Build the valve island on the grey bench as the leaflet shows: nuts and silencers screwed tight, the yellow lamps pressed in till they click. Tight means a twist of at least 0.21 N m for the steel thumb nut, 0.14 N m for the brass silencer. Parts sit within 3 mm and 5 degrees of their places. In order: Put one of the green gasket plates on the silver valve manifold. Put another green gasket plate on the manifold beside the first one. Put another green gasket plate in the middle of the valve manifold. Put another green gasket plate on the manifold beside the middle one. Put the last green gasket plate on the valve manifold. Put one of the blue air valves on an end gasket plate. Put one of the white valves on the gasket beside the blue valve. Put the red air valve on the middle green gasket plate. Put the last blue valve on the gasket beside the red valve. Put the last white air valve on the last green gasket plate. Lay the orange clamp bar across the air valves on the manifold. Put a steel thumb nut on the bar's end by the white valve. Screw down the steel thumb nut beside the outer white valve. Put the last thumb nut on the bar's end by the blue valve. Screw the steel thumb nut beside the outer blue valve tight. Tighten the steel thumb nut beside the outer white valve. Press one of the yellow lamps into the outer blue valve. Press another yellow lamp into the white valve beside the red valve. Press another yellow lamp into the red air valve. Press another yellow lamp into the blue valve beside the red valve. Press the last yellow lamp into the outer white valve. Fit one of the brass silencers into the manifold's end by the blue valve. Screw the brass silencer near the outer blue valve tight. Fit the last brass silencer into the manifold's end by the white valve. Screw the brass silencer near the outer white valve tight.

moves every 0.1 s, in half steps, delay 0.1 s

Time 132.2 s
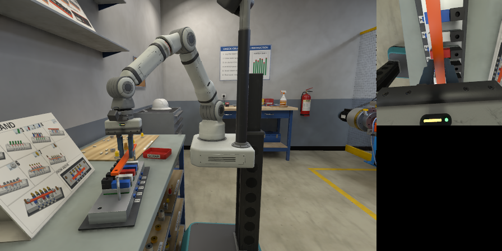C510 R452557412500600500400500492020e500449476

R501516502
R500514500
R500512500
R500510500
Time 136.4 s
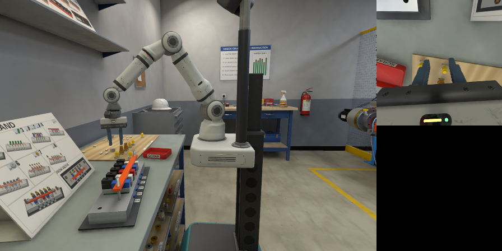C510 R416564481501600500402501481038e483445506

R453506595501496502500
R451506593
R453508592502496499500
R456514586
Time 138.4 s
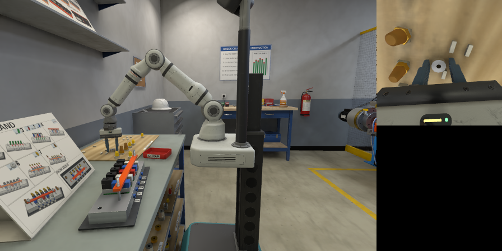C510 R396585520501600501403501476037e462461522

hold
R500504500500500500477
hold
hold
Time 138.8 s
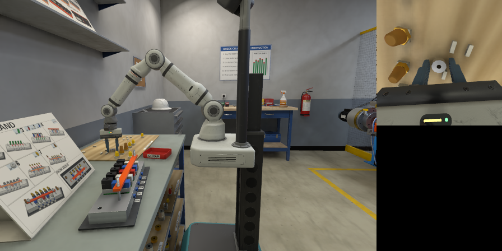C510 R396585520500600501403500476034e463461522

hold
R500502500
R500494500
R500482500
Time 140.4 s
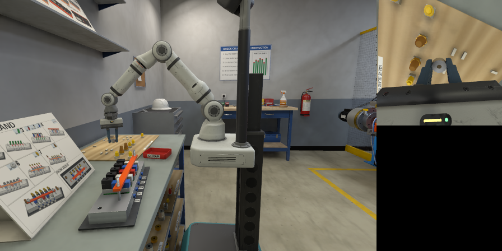C510 R401569511500600501409500458027e472452519

R559476416500444500500
R561478418500442500500
R559478416499442498500
R559478416499444498500
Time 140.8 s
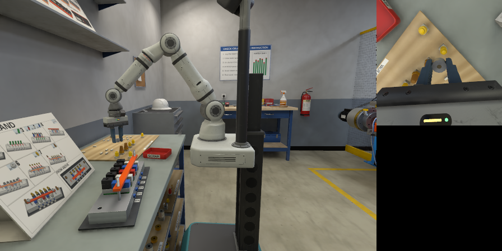C510 R414564493500600501435501424027e482445512

R559478416499444498500
R559478416500444500500
R559478416500444500500
R559478416499444498500
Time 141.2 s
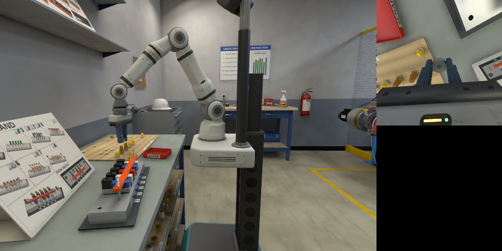C510 R427559475500600501472501404027e491441505

R559478416499444498500
R559478416499444498500
R558480417499444498500
R552486425499450498500
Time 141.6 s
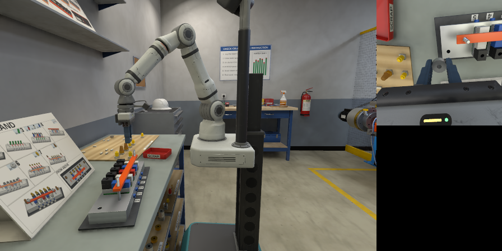C510 R440555457500600501514501401027e500438500

R544498438499458498500
R528510457499472498500
R516518476500484500500
R506514492
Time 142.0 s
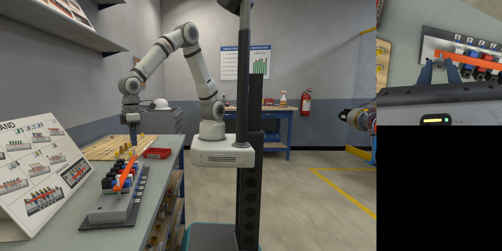C510 R449555445500600501540501408027e503438494

hold
R500500500
hold
hold
R497506500
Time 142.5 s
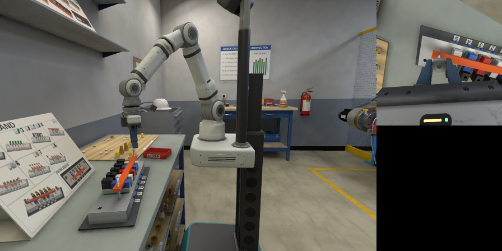C510 R449557444500600501541501409027e503439493

R494514500
R494518500
R499514498
R500512500
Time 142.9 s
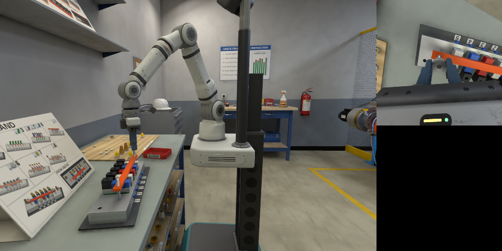C510 R448559444500600501541501409027e501440492

R500510500
R500508500
hold
hold
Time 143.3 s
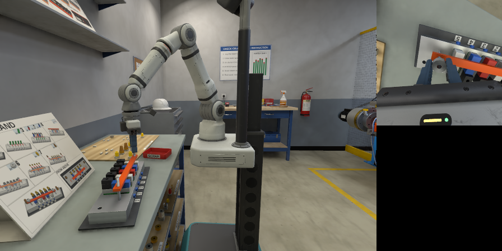C510 R448561444500600501541501409027e500441491

R500510500
R500518500
R500518500
R500512500498508501500
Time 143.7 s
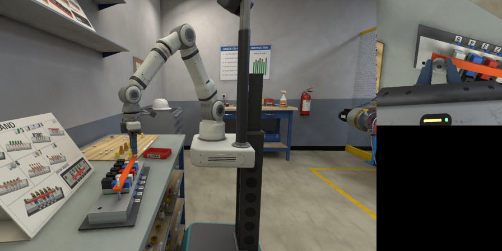C510 R448564444500600501541501409027e499442490

R500508500498548501500
R500502500500592500500
R500500500500612500500
R500502500500616500500
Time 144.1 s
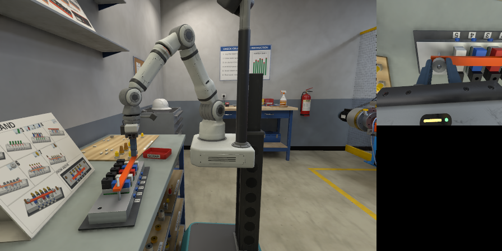C510 R448565444500600501518501402026e499442490

R500502500500618500500
R500502500500618500500
R499502498500618500500
R499502498500616500500
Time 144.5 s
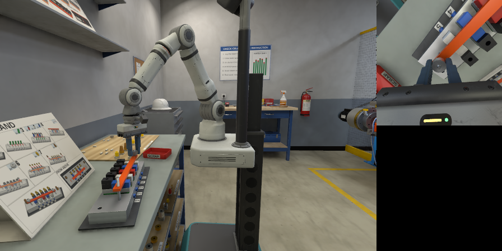C510 R448565445500600501437501423026e499442490

R499500498500616500500
R499500498500618500500
R499500498500618500500
R499500498500618500500
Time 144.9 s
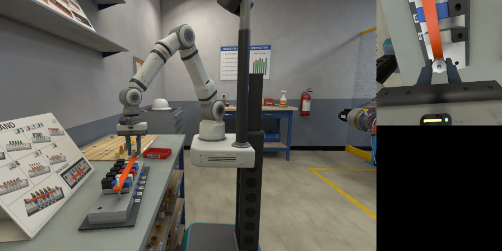C510 R448565445500600501400500510026e499442490

R499500498500618500500
R499500498498616501500
R499500498500616500500
R499500498500618500500
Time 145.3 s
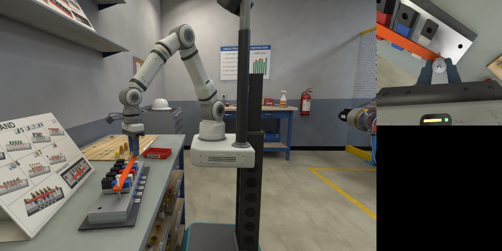C510 R449565445500600501444500583026e499442490

R499500498501618502500
R499500498501618502500
R499500498500618500500
R499500498500616500500
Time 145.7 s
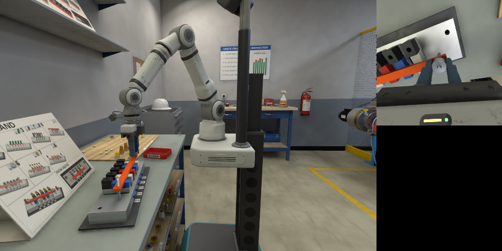C510 R449565444500600501528499596026e499442490

R499502498500616500500
R497502500500618500500
R497500500500618500500
R497500500500618500500
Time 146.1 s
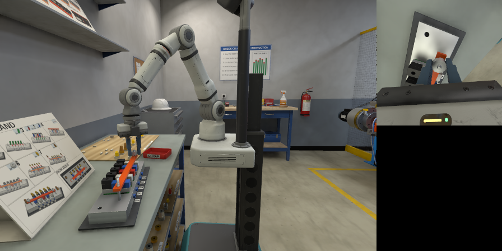C510 R449565444500600501591499541026e498442490

R497500500500618500500
R497500500500608500500
R497500500500568500500
R499500498500526500500
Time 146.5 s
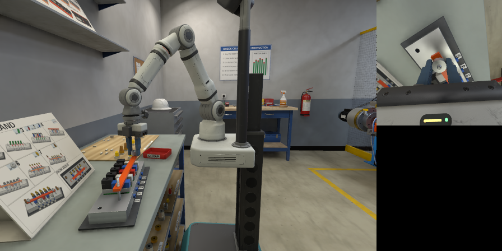C510 R448565444500600501594500467026e498442490

hold
hold
R499500498500498500514
R499500498500498500509
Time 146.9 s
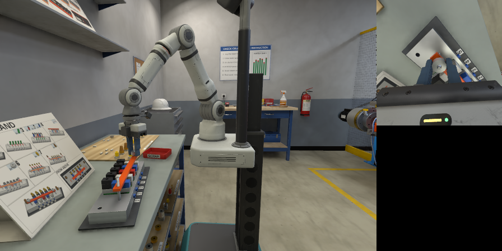C510 R448565444500600501585500448026e498442490

hold
R500502500
R501500502500492500500
R501498502500452500500
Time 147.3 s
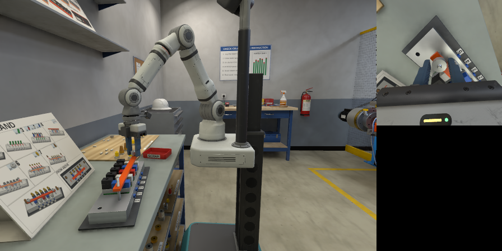C510 R448566444500600501586500449035e498442490

R500496500500408500500
R500496500500386500500
R500496500500382500500
R501496502500382500500
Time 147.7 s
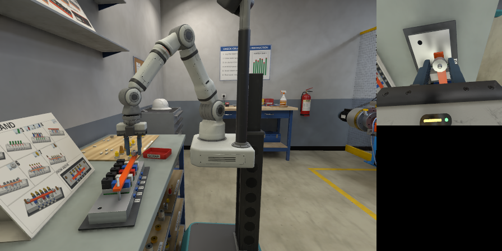C510 R448565444500600501599500513035e499442490

R501496502500382500500
R500498500500382500500
R500500500500382500500
R500500500500382500500
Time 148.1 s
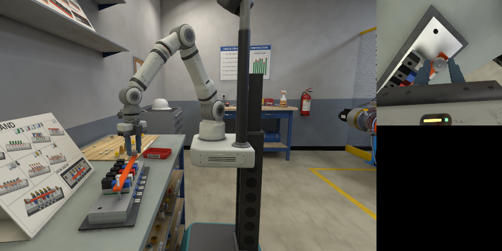C510 R448564444500600501553499585035e499442490

R500500500500382500500
R500498500500382500500
R500500500500382500500
R500500500500382500500
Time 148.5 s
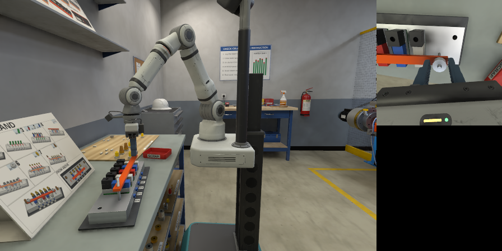C510 R448564444500600500468499595035e499442490

R500500500502382499500
R500500500502384499500
R500500500500384500500
R500500500500382500500
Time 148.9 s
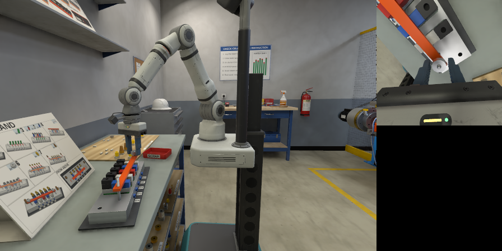C510 R448565444500600501411500546035e499442490

R500498500500382500500
R500500500500382500500
R501500502500382500500
R501500502500382500500
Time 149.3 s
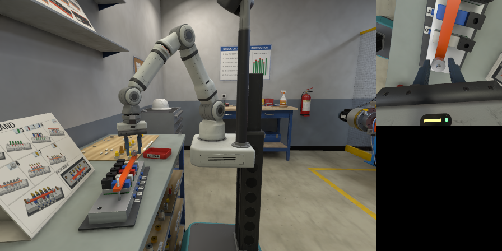C510 R448565444500600501413501451035e499442490

R500498500500382500500
R500498500500382500500
R500500500500382500500
R500500500500382500500
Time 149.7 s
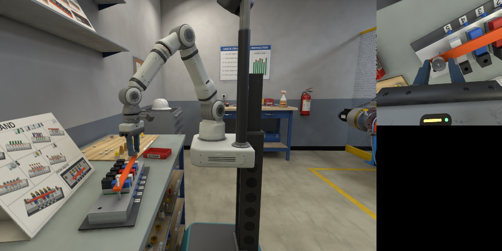C510 R448564444500600501482501402035e499442490

R500500500500390500479
R500500500500432500500
R500500500500476500500
hold
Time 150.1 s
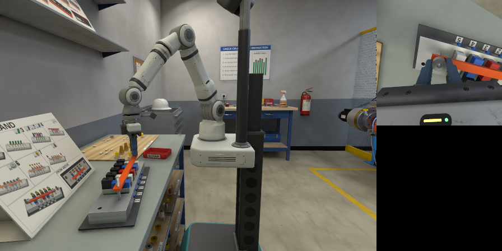C510 R448565444500600501544501410027e499442490

R500500500499508498500
R500500500500550500500
R500500500500594500500
R500500500500614500500
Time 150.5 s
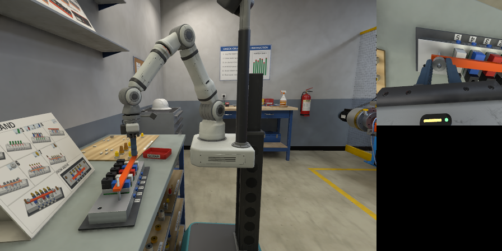C510 R448565444500600501521501402026e499442490

R500500500500616500500
R500500500500618500500
R502500499500618500500
R500500497500618500500
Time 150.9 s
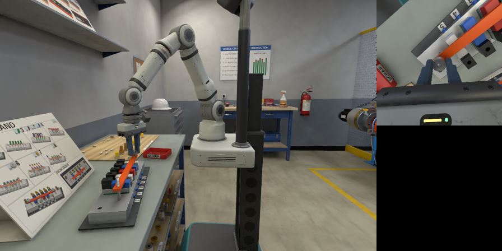C510 R448565445500600501438501421026e499442490

R500500497500618500500
R500500497500618500500
R499500498500618500500
R499500498500618500500
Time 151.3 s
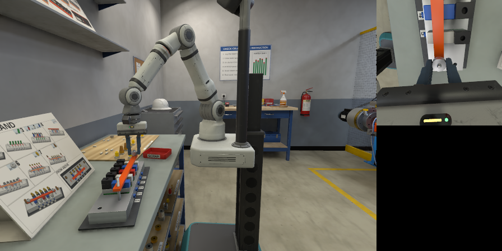C510 R448565445500600501401500486026e499442490

R499500498500618500500
R497500497500618500500
R497500497500618500500
R497500497500618500500
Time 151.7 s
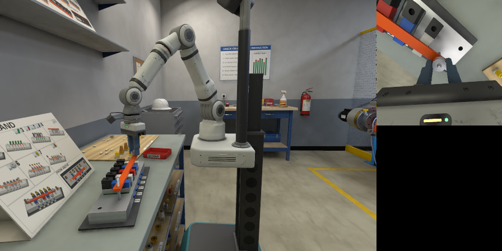C510 R449565445500600501434500575026e499442490

R497500497500618500500
R496500498500618500500
R497500500500618500500
R497500500500618500500
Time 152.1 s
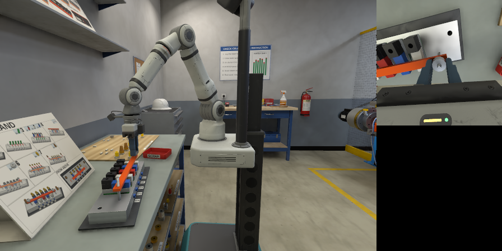C510 R449565444500600500516499599026e499442490

R497500500500618500500
R497500500500618500500
R497500500500618500500
R497500500500618500500
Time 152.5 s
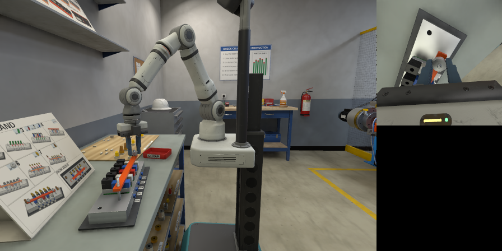C510 R449565444500600500580500560026e499442490

R498500501500618500500
R498500501500618500500
R498500501500610500500
R498500501500570500500
